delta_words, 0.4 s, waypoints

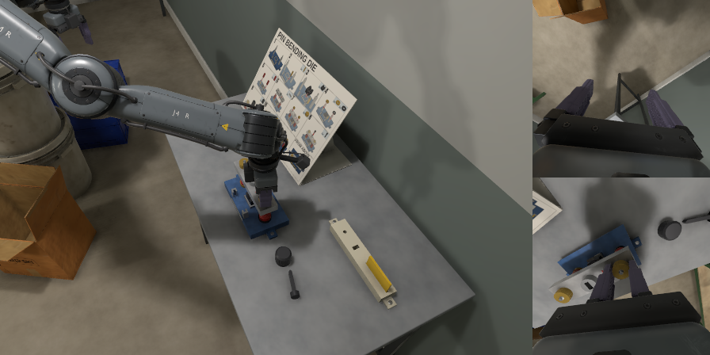R -8 701 535, 0 100 0, 13 0 -99, 28. L -628 605 1081, 0 100 0, 45 0 89, 94. Base. Camera 818, 0 76 65, 100 1 0

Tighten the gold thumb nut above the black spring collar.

R right 0 cw 48 close 13 L right 0 B500500500
